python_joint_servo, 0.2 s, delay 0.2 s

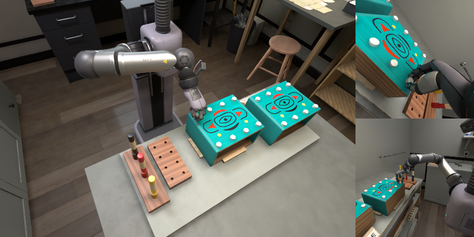R joints 130 48 76 117 -94 -78 69, 470 -81 157, 0 0 -100, 100 0 0, 11, tips 13 27 105, 20 50 106, 5 50 105, -8 35 48. Torso joints 708. Base. Camera 800 -374 708, -50 33 -80, 49 87 4
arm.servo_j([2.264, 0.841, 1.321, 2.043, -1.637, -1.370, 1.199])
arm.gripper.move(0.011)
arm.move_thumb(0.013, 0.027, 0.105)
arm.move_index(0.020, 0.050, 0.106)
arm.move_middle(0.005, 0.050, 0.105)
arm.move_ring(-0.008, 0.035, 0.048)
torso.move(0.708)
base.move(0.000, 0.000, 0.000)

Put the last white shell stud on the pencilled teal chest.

arm.servo_j([2.263, 0.842, 1.320, 2.045, -1.638, -1.369, 1.200])
arm.gripper.move(0.018)
arm.move_thumb(0.013, 0.023, 0.105)
arm.move_index(0.020, 0.055, 0.106)
arm.move_middle(0.005, 0.054, 0.105)
arm.move_ring(-0.008, 0.035, 0.049)
